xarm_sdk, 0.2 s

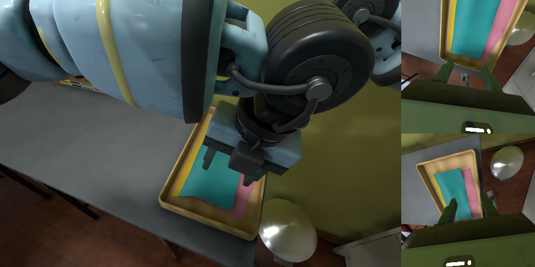R 507 -184 139, 7 18 -98, -34 -92 -19, 54. L 376 -58 137, 7 18 -98, -36 -91 -20, 64. Base. Head -3 49. Camera 221 -4 412, 66 -3 -75, -5 -100 0
right.set_servo_cartesian([506.7, -183.5, 139.4, -168.8, -0.2, -20.4])
right.set_gripper_position(414)
left.set_servo_cartesian([375.8, -58.4, 136.8, -168.6, 0.2, -21.7])
left.set_gripper_position(494)
base.move(0.0, 0.0, 0.0)
head.move(-2.8, 48.8)

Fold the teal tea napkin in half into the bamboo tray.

right.set_servo_cartesian([472.9, -201.8, 147.6, -171.2, -0.1, -18.2])
right.set_gripper_position(581)
left.set_servo_cartesian([379.9, -18.8, 145.2, -171.0, -0.1, -20.2])
left.set_gripper_position(579)
base.move(0.0, 0.1, 0.0)
